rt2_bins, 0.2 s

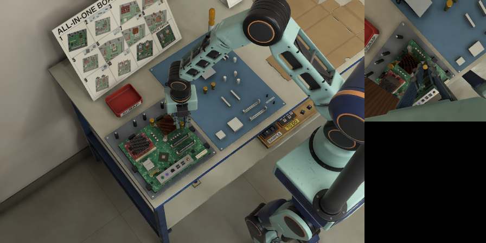R 438 238 72, 0 0 -100, -49 -87 0, 15. Base. Camera -184 678 1521, 38 -27 -88, -61 -80 -2

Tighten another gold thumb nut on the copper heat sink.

0 129 128 128 128 129 44 255 128 128 128
